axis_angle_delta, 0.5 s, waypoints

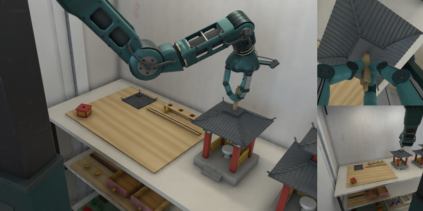R 420 -395 282, -4 2 -100, -96 28 4, 3, tips 0 -18 152, 5 3 153, -5 3 153. Base. Camera -465 -523 732, 79 36 -50, 42 -91 2

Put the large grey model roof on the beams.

position: 0.0 0.0 -0.3; rotation: -0.38 -0.90 -0.21 0.1; gripper: 2.0; thumb: 0.0 1.9 -1.1; index: -2.9 -1.7 -2.4; middle: 2.8 -1.6 -2.3
base: 0.0 0.0 0.0
